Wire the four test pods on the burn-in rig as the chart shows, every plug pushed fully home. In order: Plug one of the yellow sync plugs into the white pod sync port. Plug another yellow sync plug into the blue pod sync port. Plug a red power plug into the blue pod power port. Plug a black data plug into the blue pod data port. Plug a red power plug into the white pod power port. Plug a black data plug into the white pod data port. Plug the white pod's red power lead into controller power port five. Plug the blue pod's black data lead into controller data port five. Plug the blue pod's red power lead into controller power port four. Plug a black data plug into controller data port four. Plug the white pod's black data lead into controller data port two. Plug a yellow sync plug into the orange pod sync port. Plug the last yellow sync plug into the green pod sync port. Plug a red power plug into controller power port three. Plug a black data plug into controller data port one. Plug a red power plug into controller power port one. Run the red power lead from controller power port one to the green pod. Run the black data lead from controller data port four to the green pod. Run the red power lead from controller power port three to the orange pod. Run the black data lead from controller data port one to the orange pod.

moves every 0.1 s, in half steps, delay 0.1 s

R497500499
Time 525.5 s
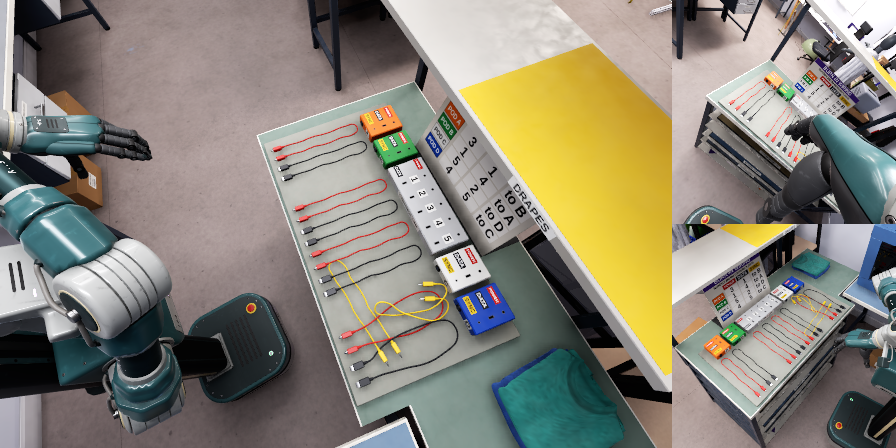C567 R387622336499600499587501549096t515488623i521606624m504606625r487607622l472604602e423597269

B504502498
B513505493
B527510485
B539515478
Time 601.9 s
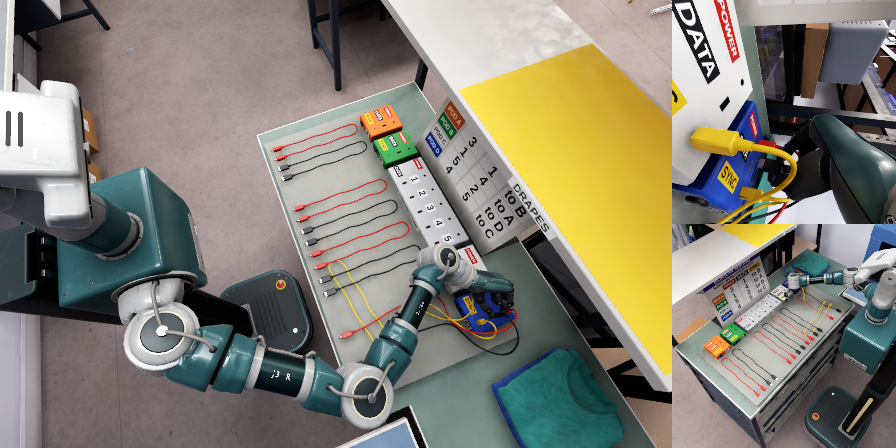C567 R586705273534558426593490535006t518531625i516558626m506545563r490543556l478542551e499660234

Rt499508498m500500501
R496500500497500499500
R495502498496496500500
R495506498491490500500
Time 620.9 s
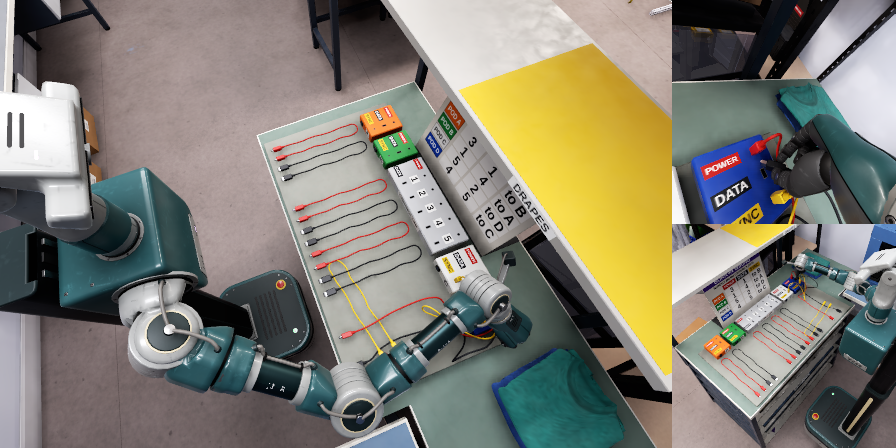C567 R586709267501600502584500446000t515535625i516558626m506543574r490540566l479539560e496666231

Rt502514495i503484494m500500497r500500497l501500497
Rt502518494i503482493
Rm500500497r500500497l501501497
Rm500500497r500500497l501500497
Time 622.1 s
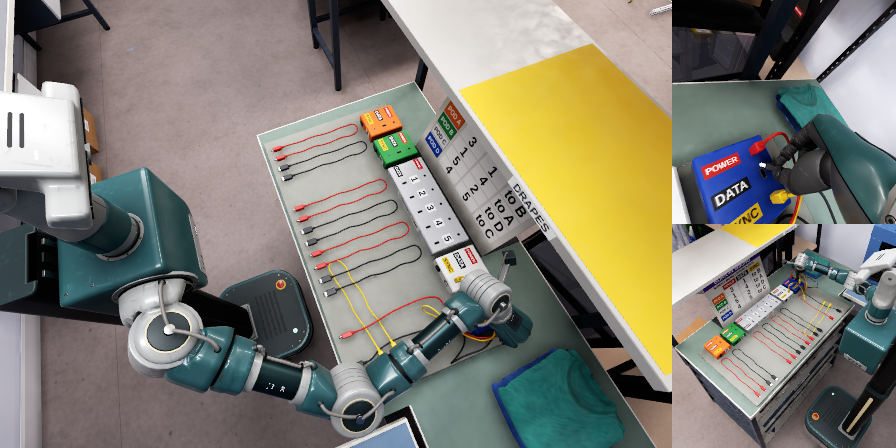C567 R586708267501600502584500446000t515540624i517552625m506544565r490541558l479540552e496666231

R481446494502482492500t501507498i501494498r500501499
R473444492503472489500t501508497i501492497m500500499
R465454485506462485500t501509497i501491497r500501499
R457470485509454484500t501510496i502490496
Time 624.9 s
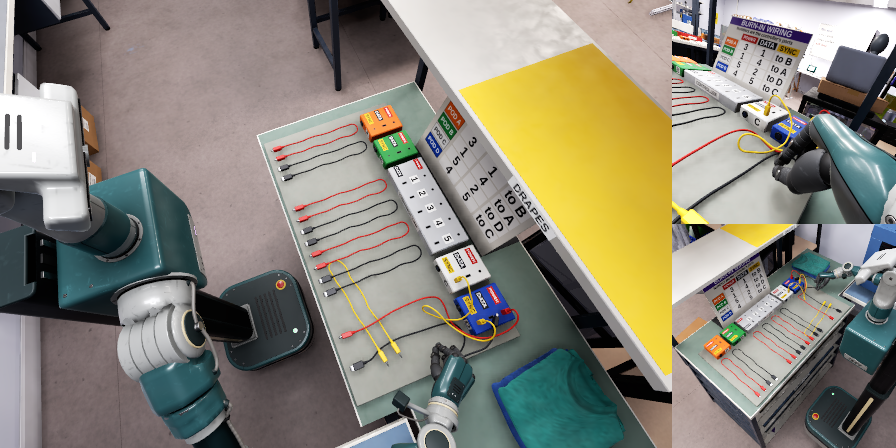C567 R549710252499585553570463561000t515538625i517550625m506543569r490541561l479540556e458665186

R526436518485538506500t500497500i499507500r500500502l500500502
R526452518487538505500t500493500i499507499r500500501
R527464517487538505500t500493500i499506499
R528470519488538507500e524488510
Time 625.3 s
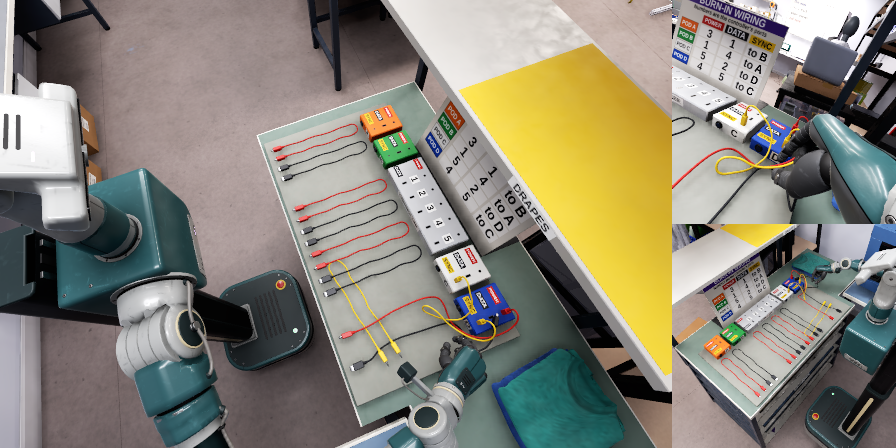C567 R555699254508590542584471545002t515534624i516560626m506543574r490540565l478539559e461649182

R531472519488538507500e529514520
R537474521486542508500e538534532
R544478522482548510500
R551482522483552511500
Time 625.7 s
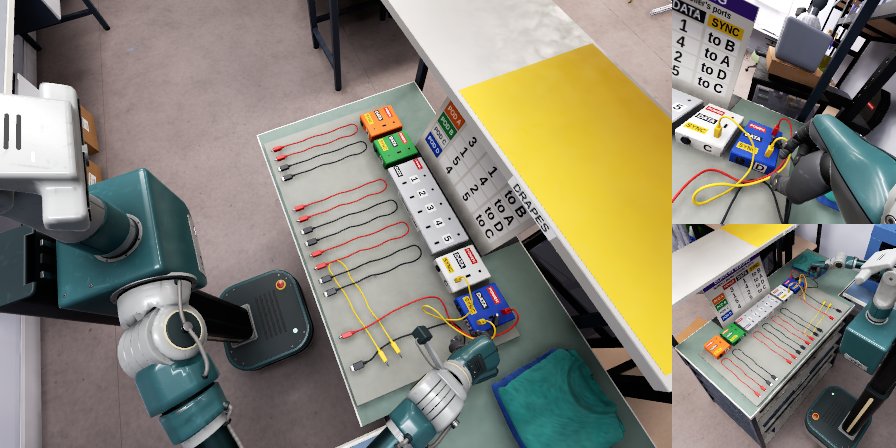C567 R562694258513594531595479523010t515529624i515565625m506543574r490540566l478539559e467650186

R554492523484554513500
R555500525485552518500
R556506527485552519500t500501500
R554514528487550518500
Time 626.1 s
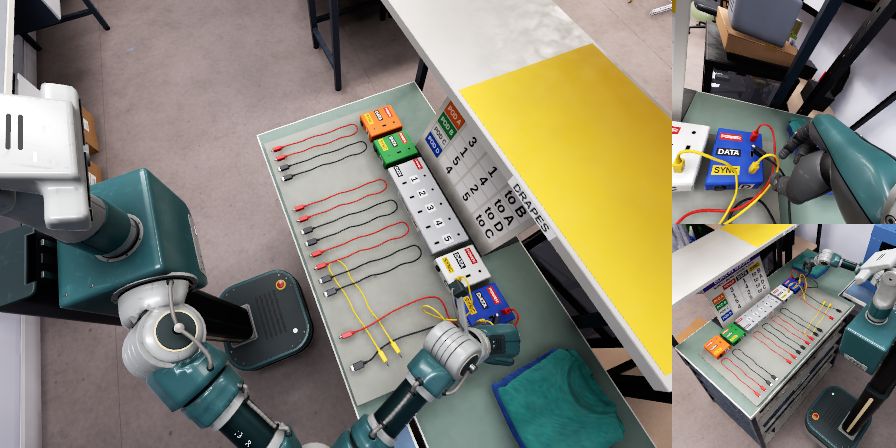C567 R574692262512598515599489489010t515529624i515565625m506543574r490540566l478539559e481661202

R550522525488544516500
R540524519492536514500
R527522512494524510500
R515516507497514506500
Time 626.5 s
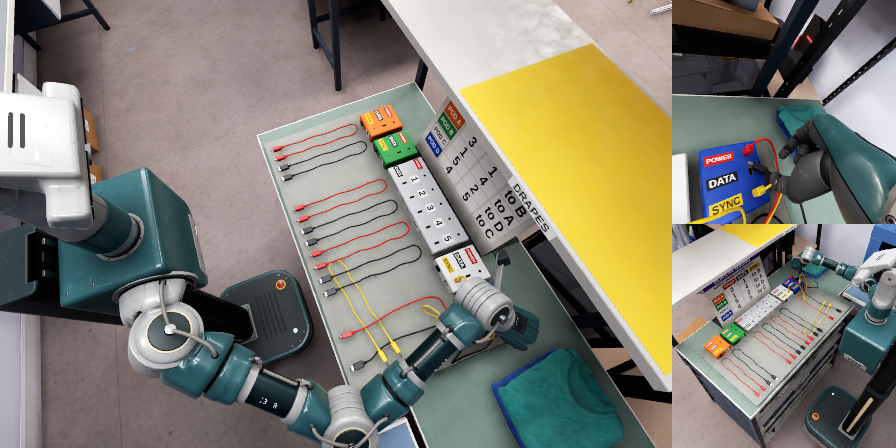C567 R584695267504600505591498460009t515530624i515565625m506543574r490540566l478539559e494663223

hold
hold
hold
hold
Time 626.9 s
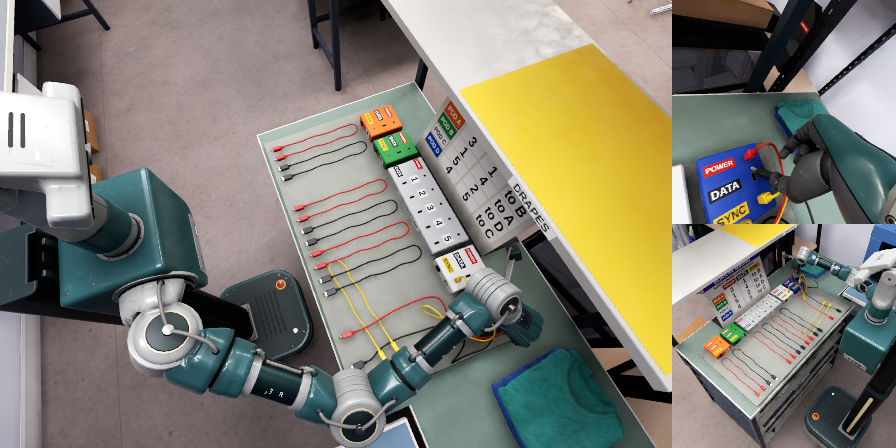C567 R586697267501600503589500454009t515530624i515565625m506543574r490540566l478539559e496662228

R496510502
R496520502
R496534505
R496540505
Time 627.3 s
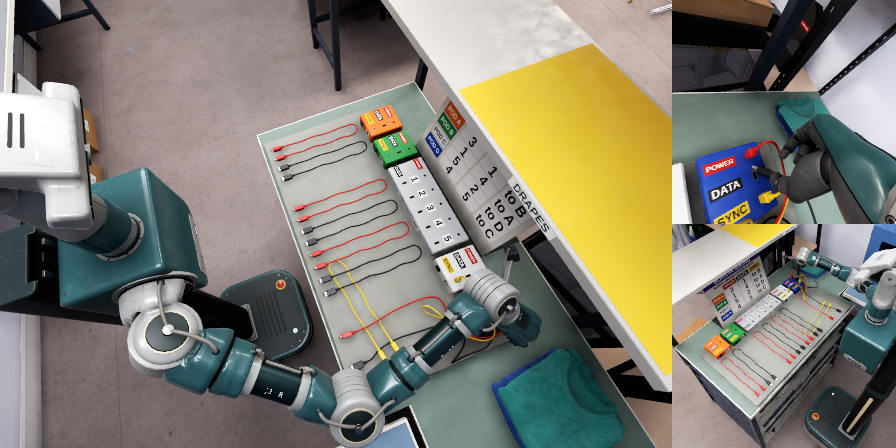C567 R586700267501600503589500454009t515530624i515565625m506543574r490540566l478539559e496663228

R496542502
R498536501
R496532502
R496524502i500499500
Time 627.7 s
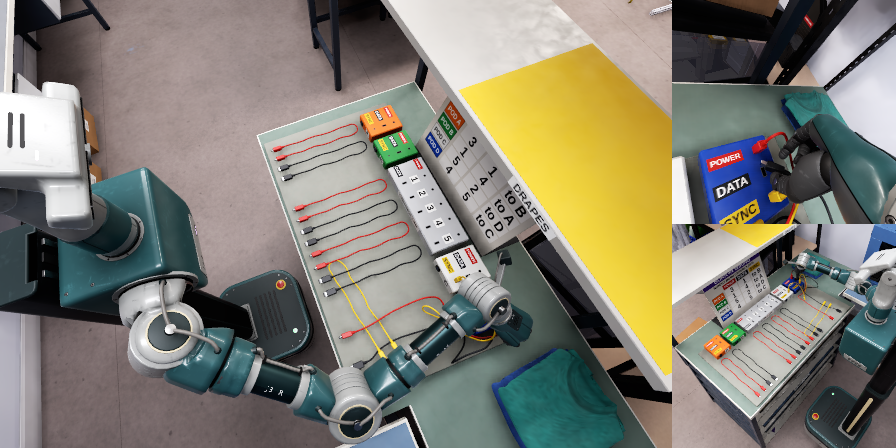C567 R586708268501600503589500454009t515530624i515565625m506543574r490540566l478539559e495667229

R497516499
R497510499e503496501
Rr499500500
R498500501i500501500
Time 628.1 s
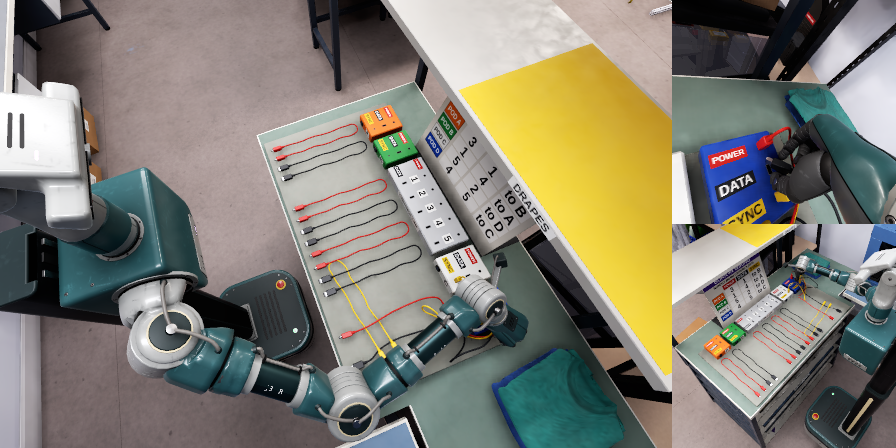C567 R586712268501600503589500454009t515530624i515564625m506543574r490540566l478539559e494668229

hold
hold
hold
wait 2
Rr501500501
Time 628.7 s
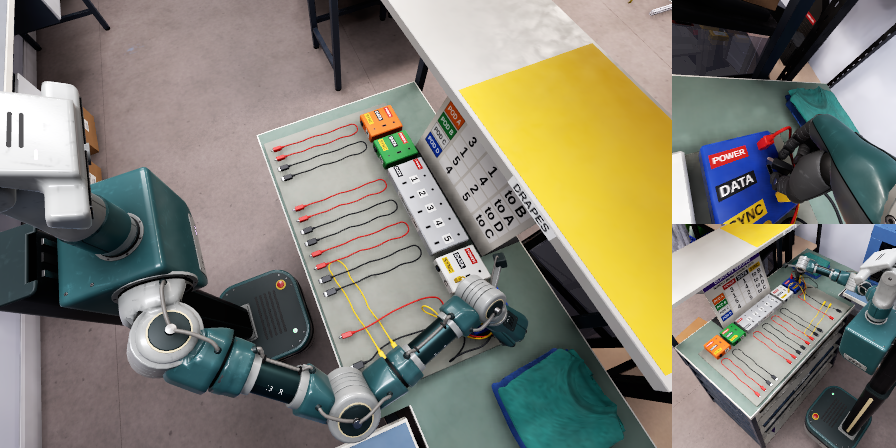C567 R586712268501600503589500454009t515529624i515564625m506543574r490540566l478539559e494667229

Ri499501500
R496498500
Rt500502500i500498500
R496498500t500505500i500495500
Rr499500500
Rt500504500i500495500
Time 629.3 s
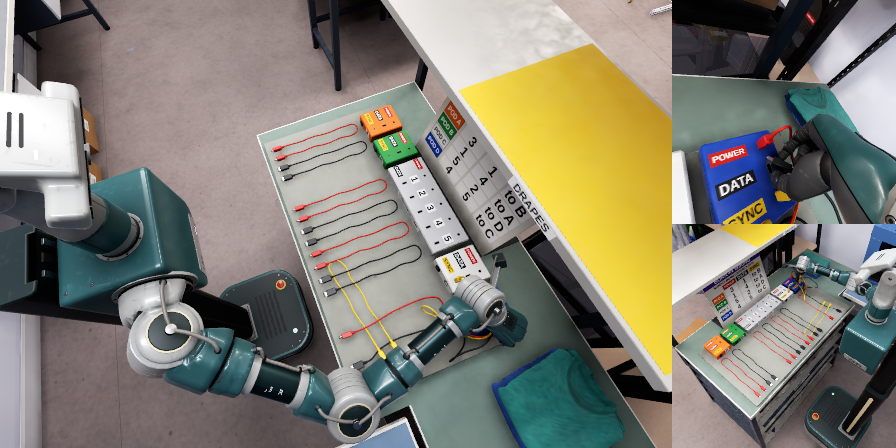C567 R586712268501600503589500454005t515533624i515561626m506543574r491540566l478539559e494667229

Rt500504500i500495500
Rt500504500i501495500
Rt500501499i500497499
R496498502t501508498i502490497m500500499r500500498l501500499
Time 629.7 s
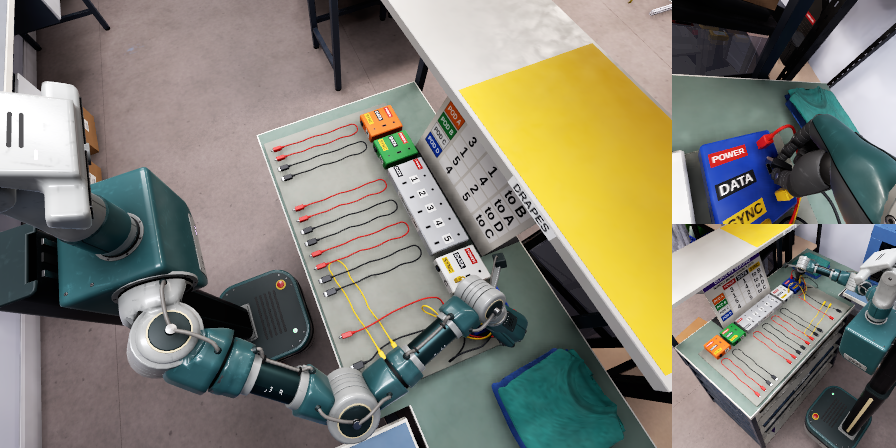C567 R586712268501600503589500454000t515535625i516558626m506543574r490540566l478539559e494667229

Rt502515495i503484494m500500497r500500497l501500497
Rt502518494i503483493
Rm500500497r500500497l501500497
Rm500500497r500500497
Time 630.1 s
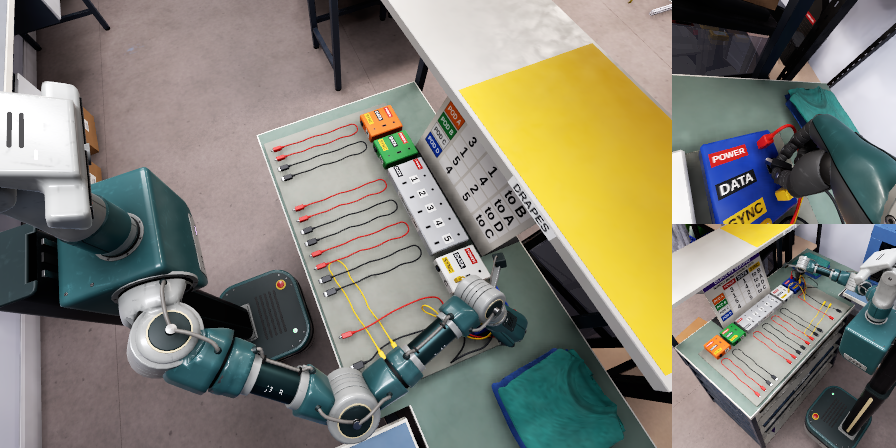C567 R586712268501600503589500454000t515536624i516555625m506543572r490540563l479539556e494667229

Ri503484494m500500497l500500498
Rm500500497r500501497l500500498
hold
Rm500500497r500501497l500501498
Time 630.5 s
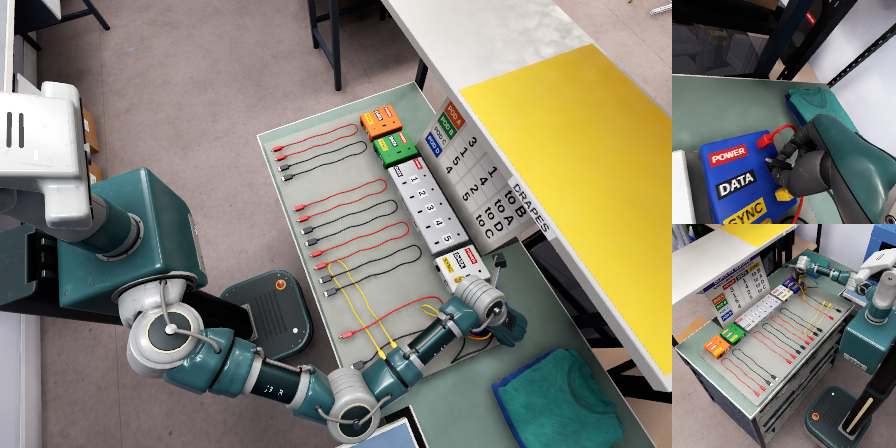C567 R586712268501600503589500454000t515536624i517556626m506543568r490541560l479540554e494667229

hold
R498496501m500500497r500501498l500501498
R496490502
R496480500
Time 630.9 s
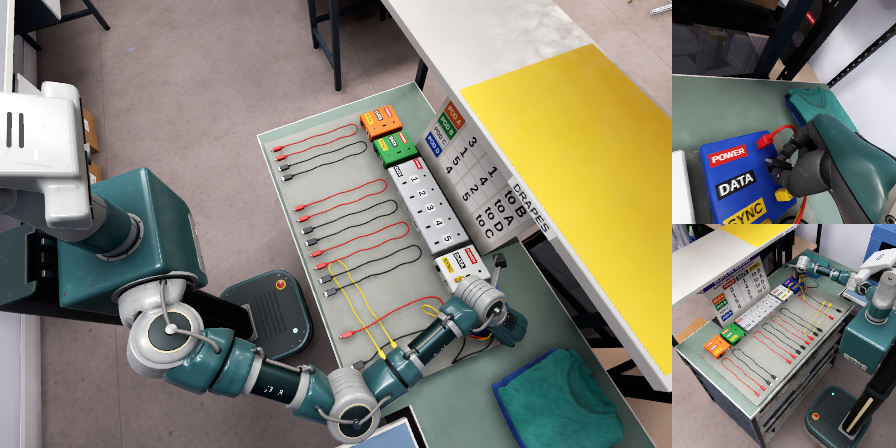C567 R586712268501600503589500454000t514536624i517556626m506544565r490542557l478541552e494667229

R496470497m500501499r500501499l500501500
R498458492499496498500
R496448484502492499500
R490444474504484498500
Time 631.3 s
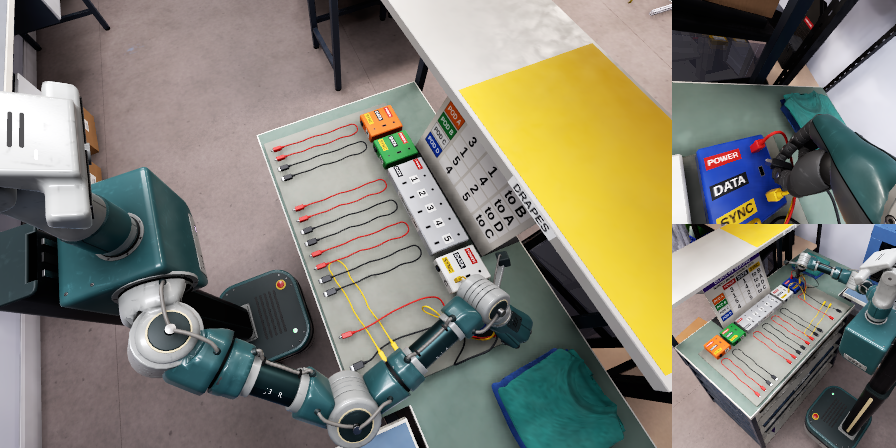C567 R586706267502600503590500456000t514536624i517556626m506544563r490543556l478542551e494666227

R478448464507474496500
R463462461509464495500
R445478462511456496500
R434494467512452498500
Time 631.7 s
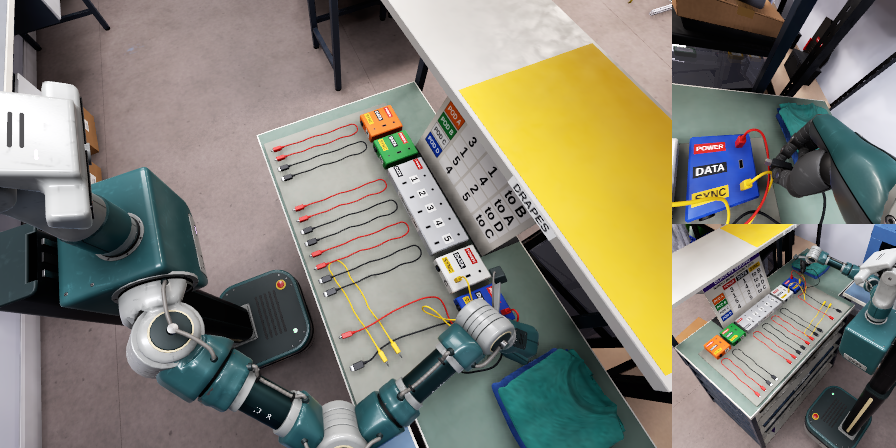C567 R581697259503600509597499475000t514536624i517556626m506545563r490543556l478542551e490663215

R428504473513452500500
R427518478513452500500e434470417
R426532486513452500500
R426542490514454501500
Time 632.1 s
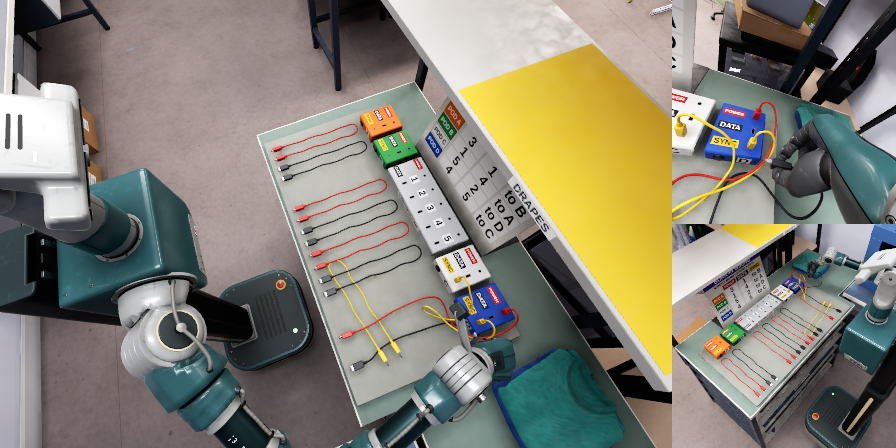C567 R567699254499598518600499508000t514536624i517556626m506545563r490543556l478542551e476659196

R426548495514456504500
R427554496514458504500
R433556498513460502500
R442554498510466501500
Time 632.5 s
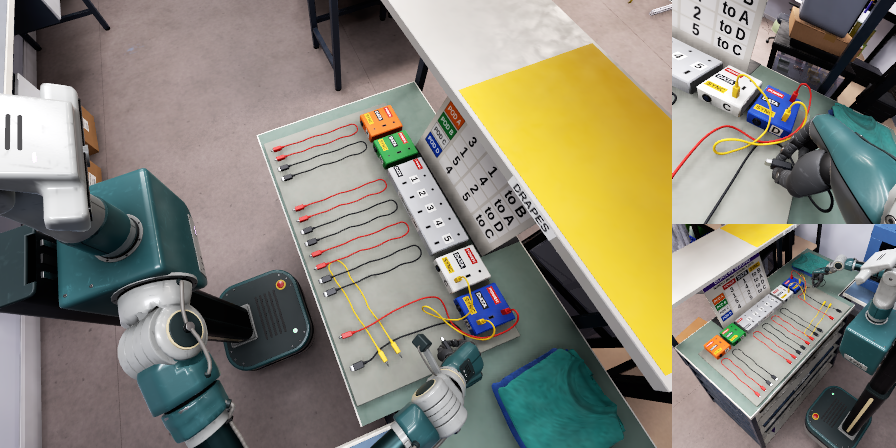C567 R552709253491596526592499538000t514536624i517556626m506545563r490543556l478542551e466653186

R453552498508474502500
R468546499505482502500
R480538502503490501500
R489526501501494502500
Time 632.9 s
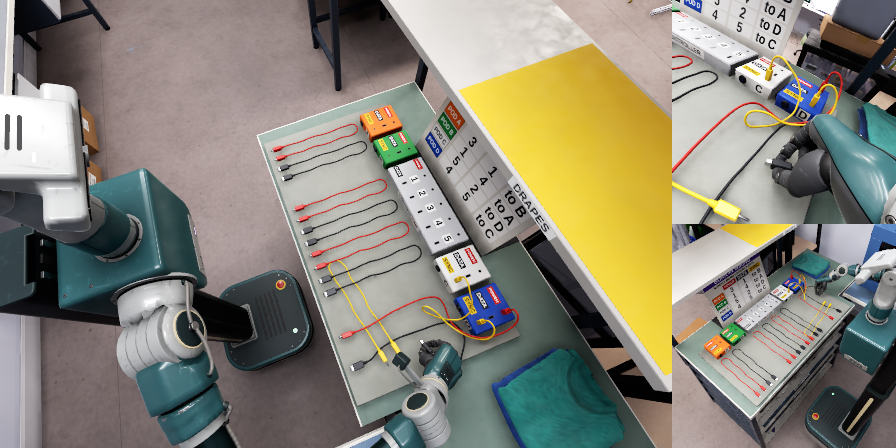C567 R543719252485595529585497553000t514536624i517556626m506545563r490543556l478542551e462653184

R494514501
R496506502
hold
hold
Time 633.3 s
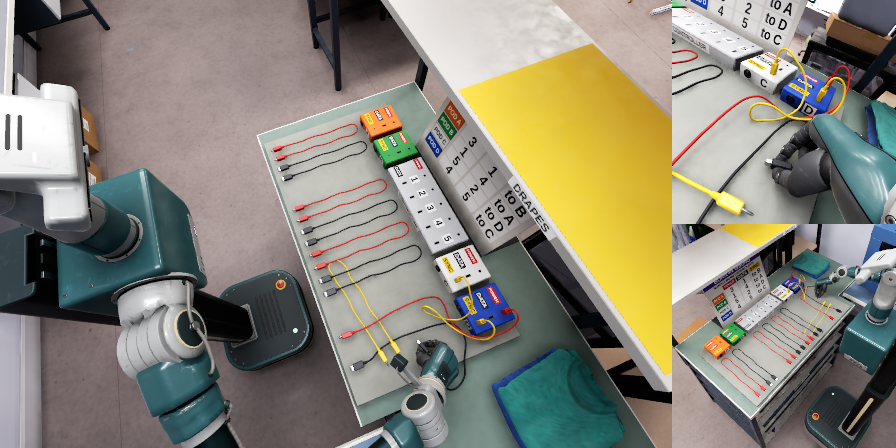C567 R542722252484594529584498555000t514537624i517556626m506545563r490543556l478542551e462655184

Rt502513496i501487495
Rt501505499i501495499
Rt500499500i501500500
Ri501501500
Rt500498500i500501499
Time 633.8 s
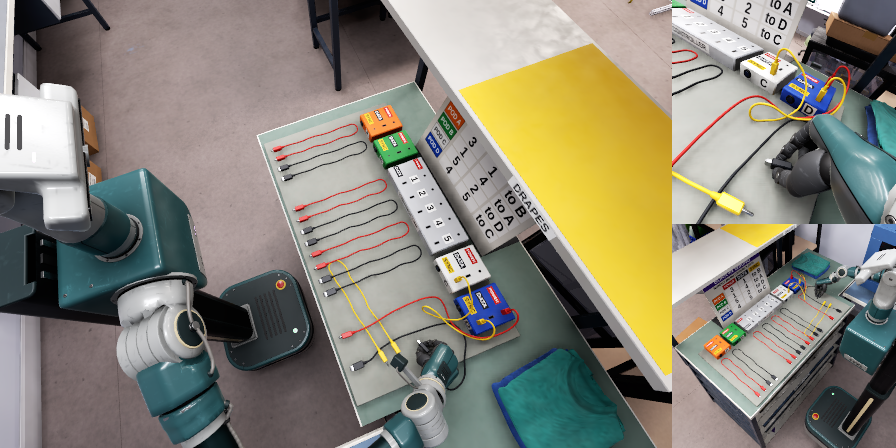C567 R542722252484594529584498555000t514536624i517557626m506545563r490543556l478542551e462655184

Rt500497500i499501499
Rt500493500i499505499m500500501r500500501l500500501
Rt501490500i499508499m500500502r500499502l501498503
Rt501490500i499506500m500499507r500498506l500499503
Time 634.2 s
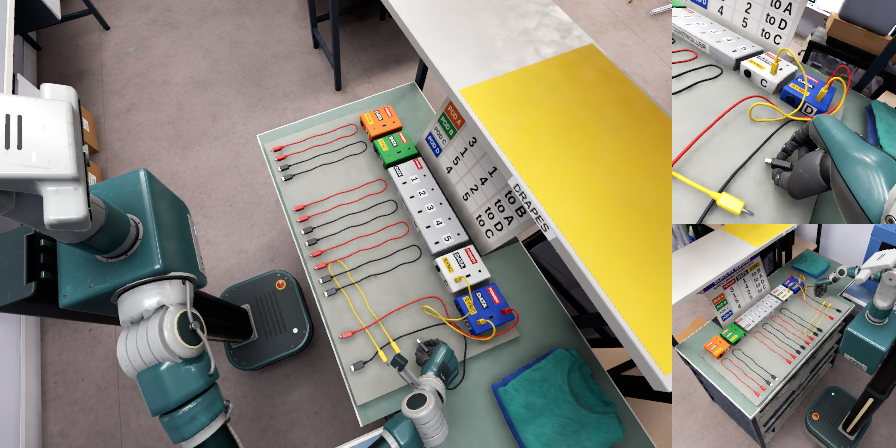C567 R542722252484594529584498555003t514534624i516560625m506545563r490543557l478542551e462655184

Rt501491500m500499504r500500504l501498505
Rt500494501r500499503l500500503
Rm500500502r500500502l500500503
Rt500498501r500500502l500500502
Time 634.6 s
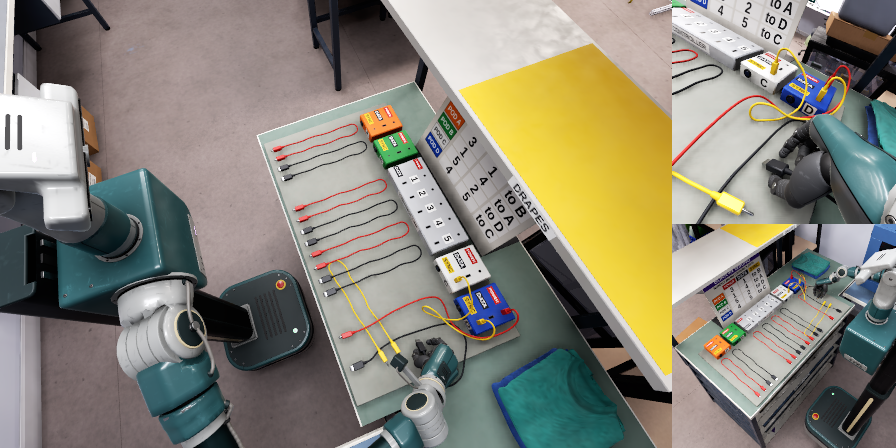C567 R542722252484594529584498555015t515525624i516566625m507543568r490541562l478540556e462655184

Rm500500502r500500502
Rt500499501m500500502r500500502l501500501
R496500502500502500500m500500502l501500501
R496500500495508503500t499500500m500500502r500499501
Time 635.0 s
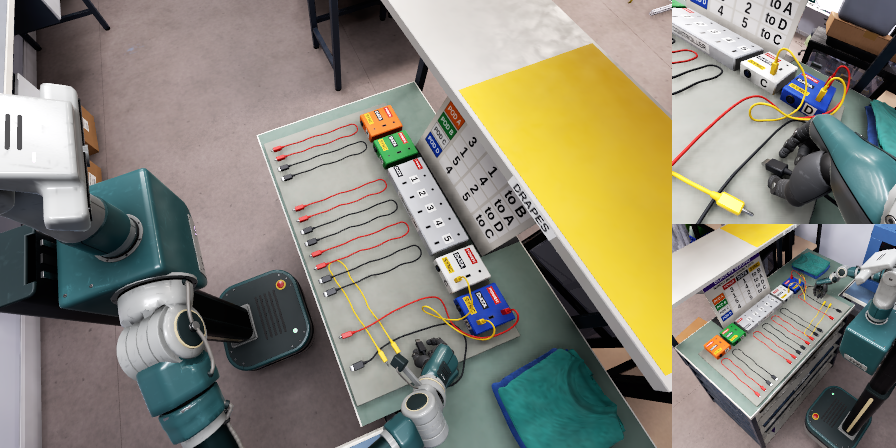C567 R542722252484594529584498555015t516525624i516566625m507543571r490541564l478540558e462655184

R494498501490516508500m500500502r500499501l500499501
R494494501484526513500t499500500m500500502
R494492501478534519500
R496490502475540521500t500502500i499499500
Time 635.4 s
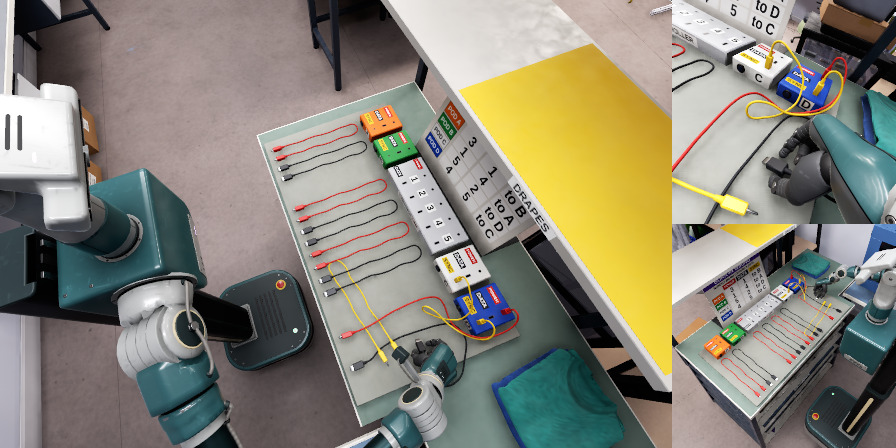C567 R542721252481595524589506546014t515525624i516566625m507543573r490540566l479539560e463653184

R499492503475540521500t500502500
R501492502480534518500t500502500
R499494503484526513500
R498496501490514508500
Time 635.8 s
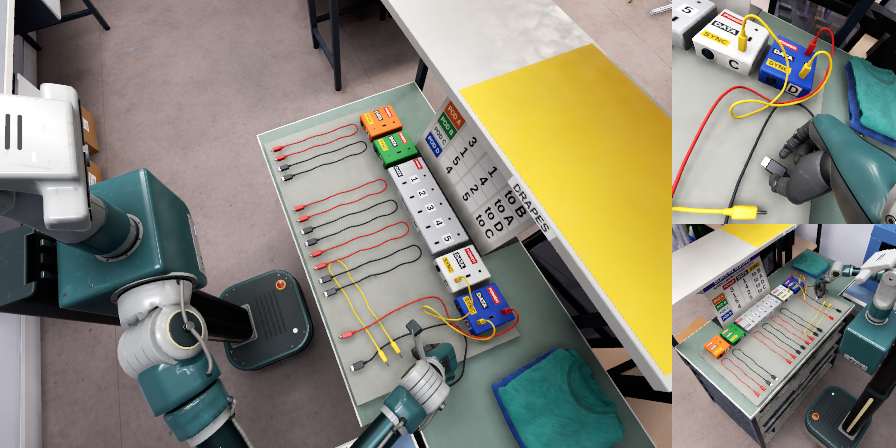C567 R541720251473595514595524518012t515527625i515566625m507543574r490540566l478539560e467656188

hold
hold
hold
R496492502504500498500
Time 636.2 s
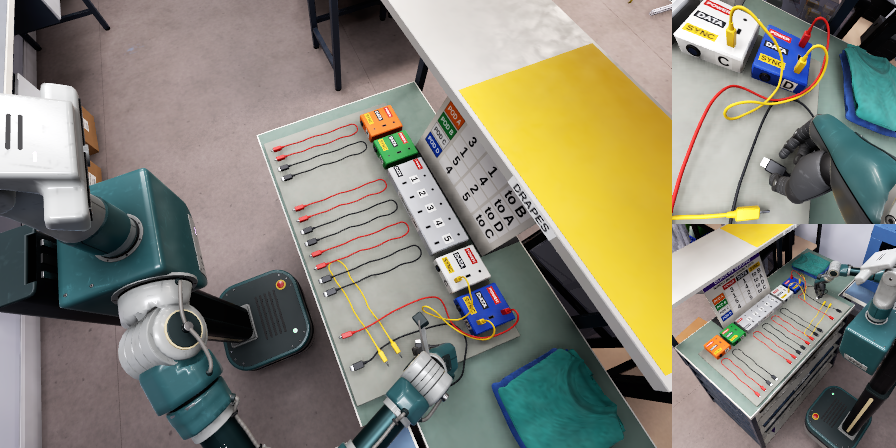C567 R541720251471595512595528511011t515528625i515566625m507543574r490540566l479539560e469657189

R496484500509502495500
R495478496519502492500
R493480492528504489500
R491484491540504485500
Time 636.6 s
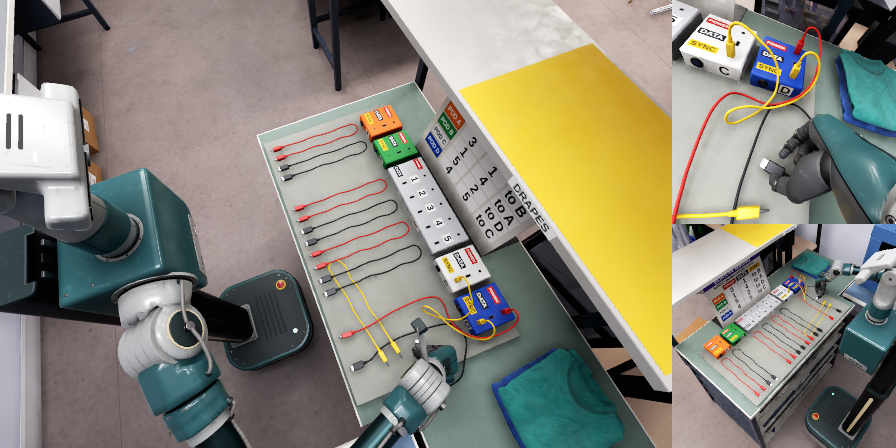C567 R541717251474594521596523512011t515528625i515566625m507543574r490540566l479539560e466654187

R490488490545506482500
R492492489545506482500
R492494490543506483500
R495498491534506488500
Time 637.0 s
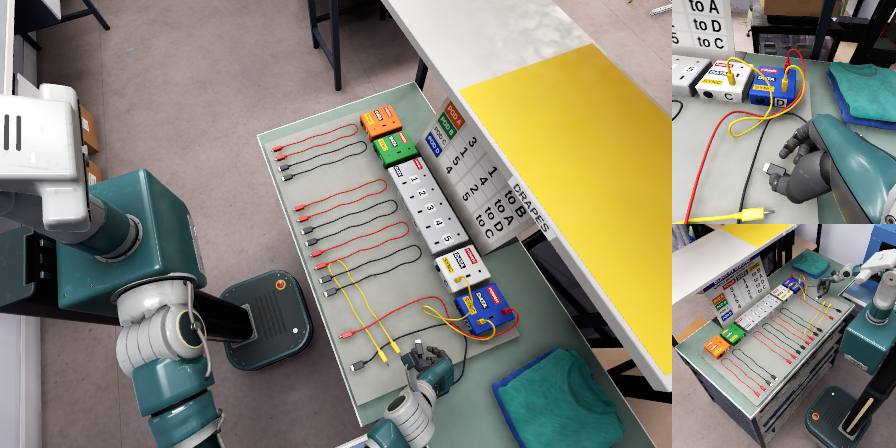C567 R540714250486586550599508513011t515528625i515566625m507543574r490540566l479539560e459643180

R498498492525506491500
R497498499515504494500
R498498501
hold
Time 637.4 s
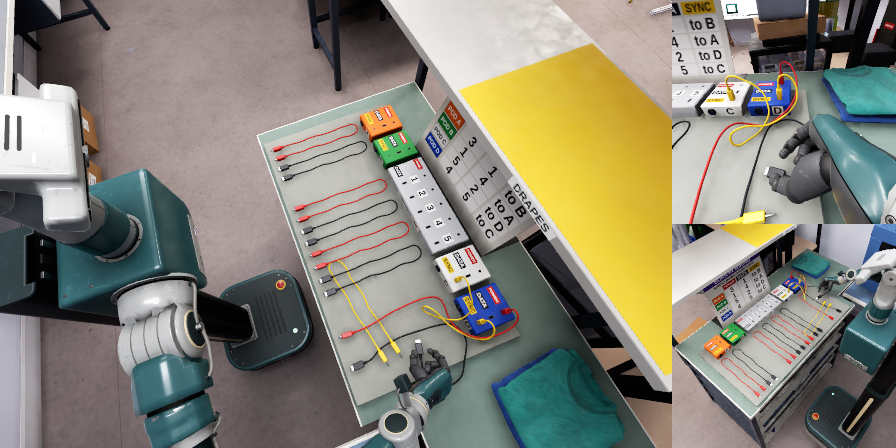C567 R540714248493578563599500510011t515528625i515566625m507543574r490540566l479539560e457638178

hold
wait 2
R497506504t500499500i500501500
R498516501t500498500i500502500e494528501
R498526501502500499500e492538502
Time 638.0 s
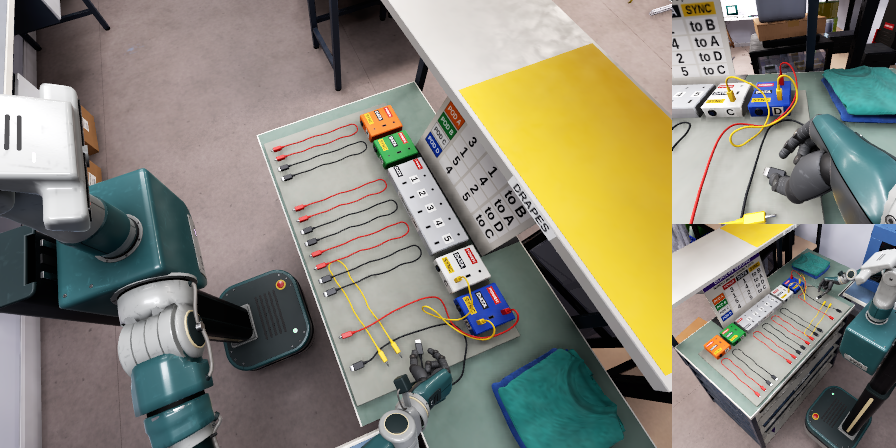C567 R540714248493577563599500511011t515528625i515566625m507543574r490540566l479539560e456639178

R498530501
R500526504
R499520507
R498514508
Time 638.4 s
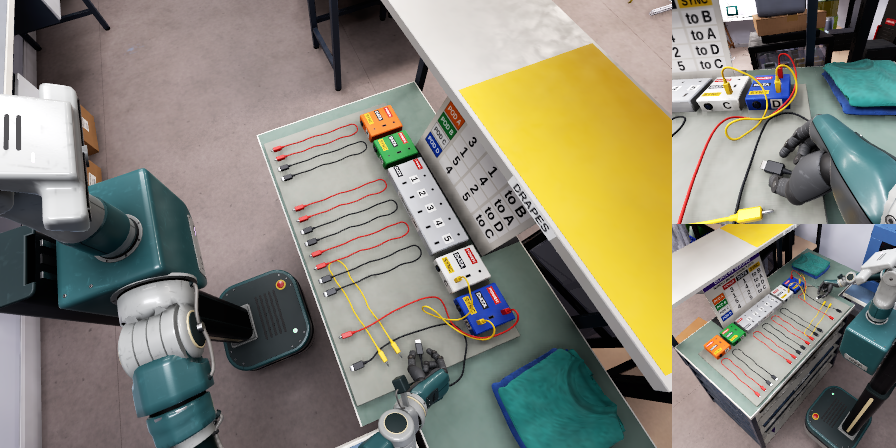C567 R540720248493577564599500511014t515526625i515567625m507543574r490540566l479539560e456646179

R497510506
hold
hold
Rt499500500
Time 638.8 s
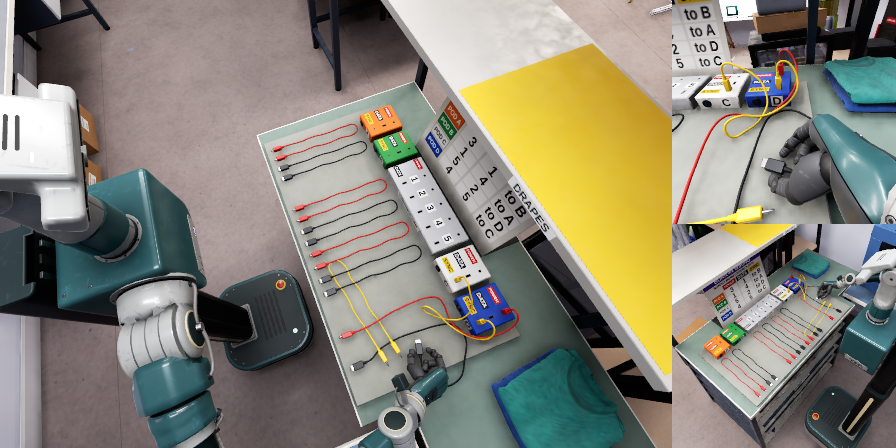C567 R540722249494577564599500511014t516526624i515567625m507543574r490540566l479539560e456648179

Rt499503500i500497500
Rt499505500i500495500
Ri500495500
Rt499506500i501494500
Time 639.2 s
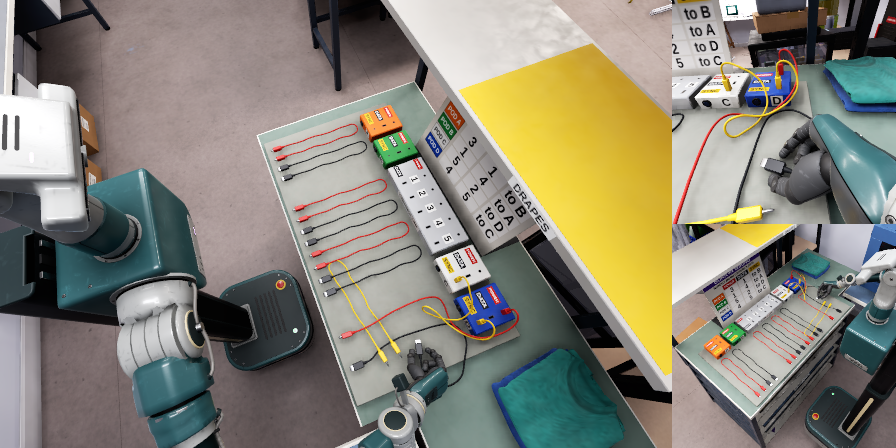C567 R540722249493577564599500511012t516527625i515565626m507543574r490540566l479539560e456648179

Rt499507499i501494500
Rt499507499i501494500
Rt499506499i500498500
Rt499509498i501494498l500500499
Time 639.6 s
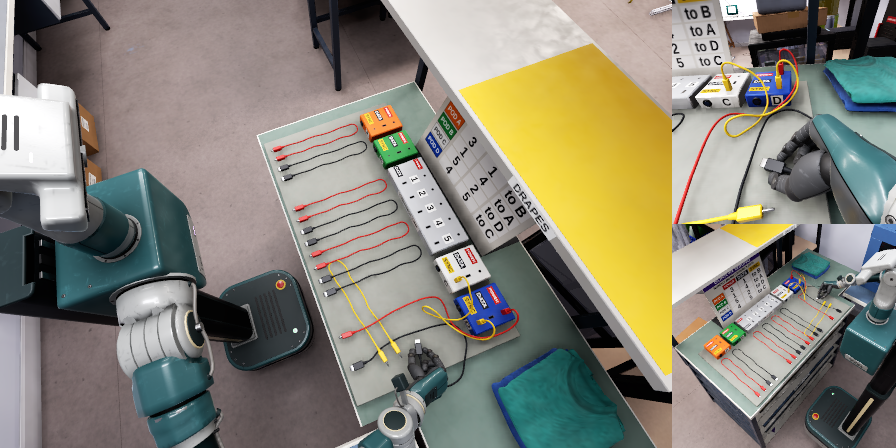C567 R540722249493577563599500511007t516529625i516559626m507543574r490540566l479539560e456648179

Rt500515495i502488495m500500497r500500497l501500497
Rt500520494i502484494
Ri502486494m500500497r500500497l501501497
Ri503486494m500500497r500500497l501501497
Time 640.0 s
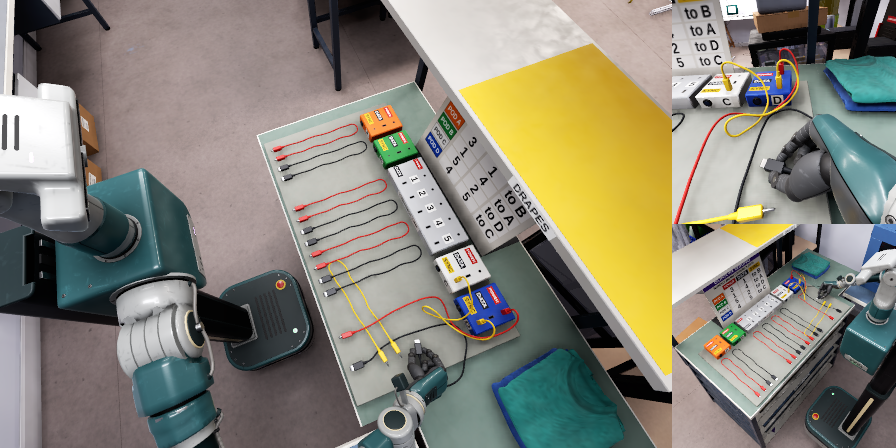C567 R540722249493577564599500511005t517530625i516557625m507543572r490540564l479539557e456648179

Rm500500497r500500497
Rm500500497r500500497l500500498
hold
Rm500500497r500501497l500500498
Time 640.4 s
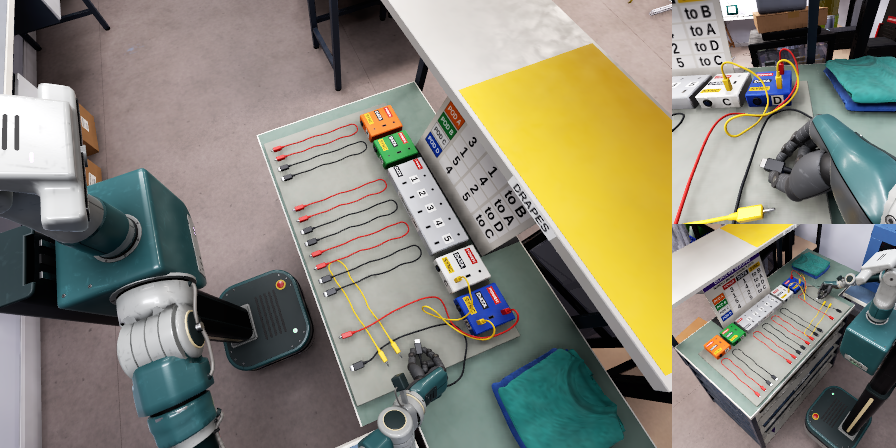C567 R540722249493577564599500511005t517530625i517557625m507543568r490540560l479540554e456648179

R500494504
R500484504497500499500m500500497l500501498
R505462509490498499500t500515496i501487496r499501499
R507444512483498498500t501509497i500491497m500501498l500501499
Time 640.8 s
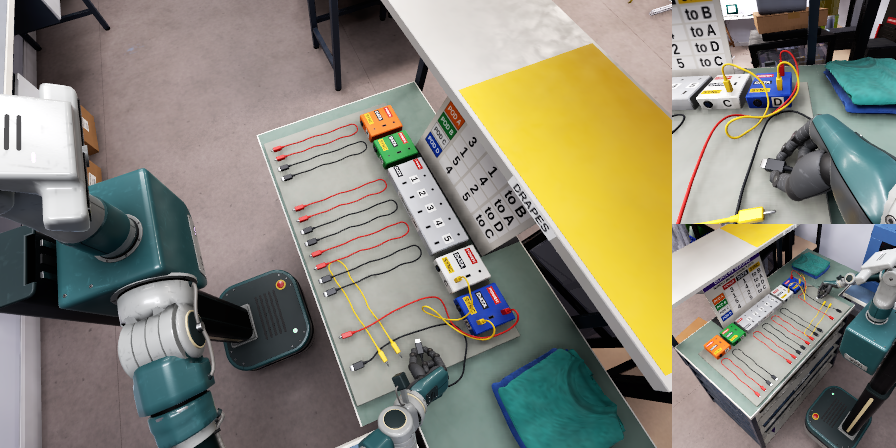C567 R540720249493578562599500511004t515532625i517558625m507543565r491541557l479540552e456646179

R512432518475496496500t501507498i500492498r499502499l500501500
R516432521469494497500i501491497m500501500
R525432525461494496500r500501500
R535432531453494494500
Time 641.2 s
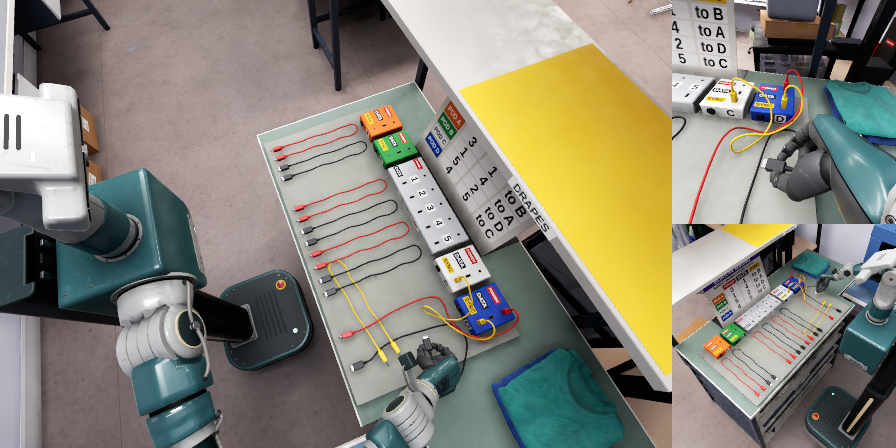C567 R544707252493588546599500515005t516531624i516559626m507545563r490543556l478541551e459640179

R545434537449492489500t501509498i502490497
R553442542446492489500t501511497i502489496
R557450546444492489500t501513497i502487496m500500499
R559460550444490489500t501514496i502486495r500500499
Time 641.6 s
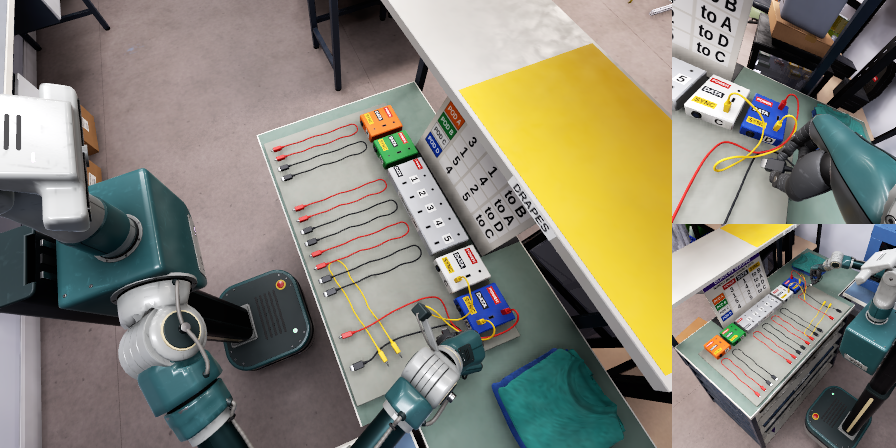C567 R554695258497599512598500520005t516531625i516559625m507545564r490543557l478541551e469652188

R560472552446490489500t502516495i503484494
R563486552446490489500i503483494l500500499
R565496553445490487500
R566506555447490486500
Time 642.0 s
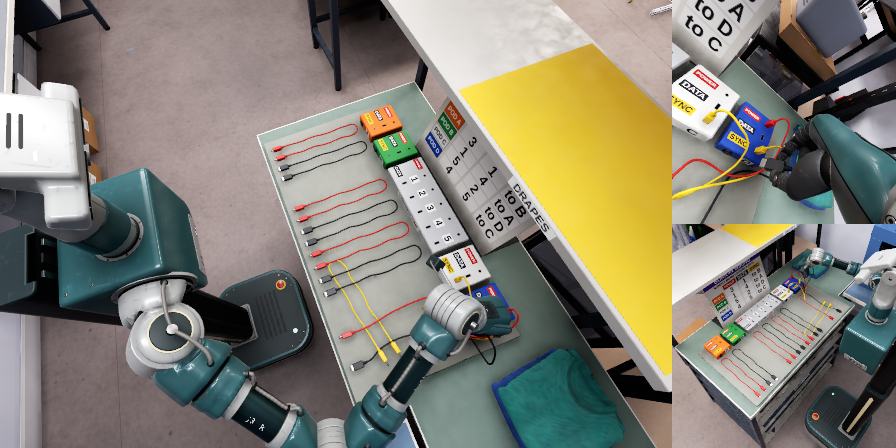C567 R568690267505597474597502526005t516532624i517559626m507545563r490542556l478542551e487659209

R564514550448490485500
R555526538451490486500e534496579
R544538522459490488500
R529552503469492489500
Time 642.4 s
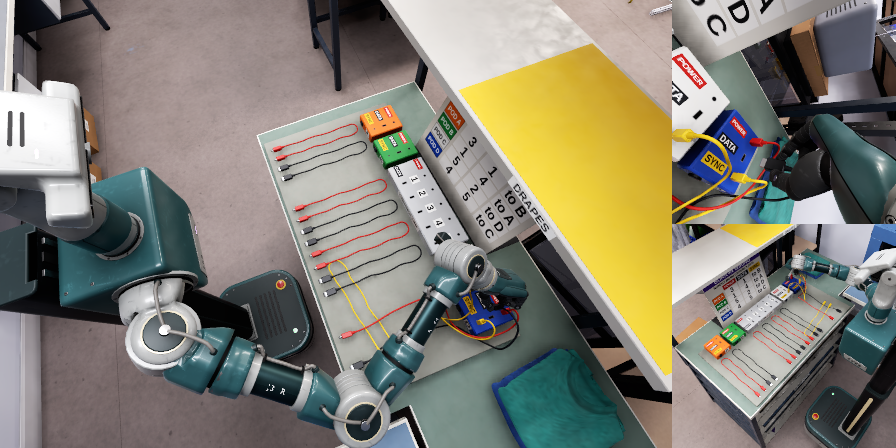C567 R582693275517581444595502532004t516532624i516559626m507545563r490542556l478541551e498659228

R517560489478494494500
R507556485486496496500
R504542486492498498500t501511497i502487495r500501500
R500526491t501506498i501491497
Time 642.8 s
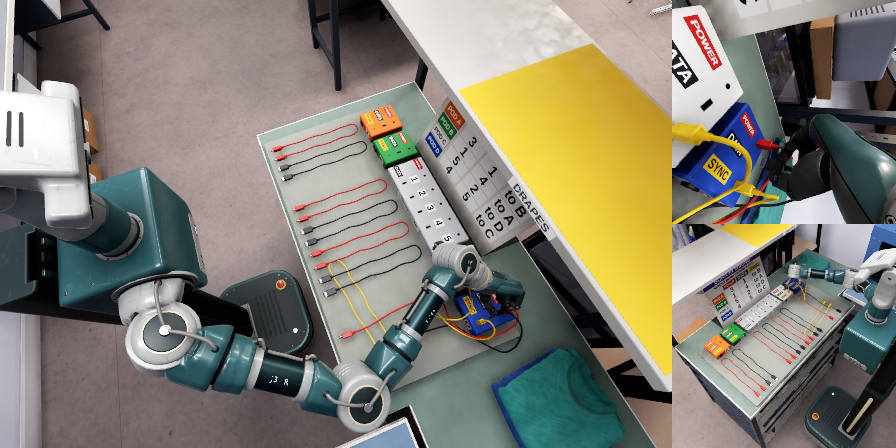C567 R586703273522572434594503534005t517532625i516559626m507545563r490543556l478541551e498662233

R498512496m500500501l501500501
R497504499t500508498i501492497r500500501
hold
hold
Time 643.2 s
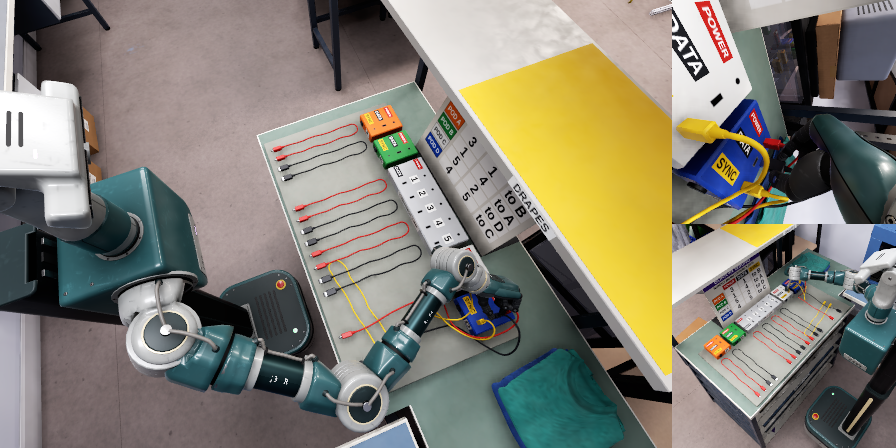C567 R586706272522571433594503534006t517531625i516558625m507545563r490543557l478541551e497663233

hold
R498502501497502499500
R498504501495504498500
R498506501493506499500
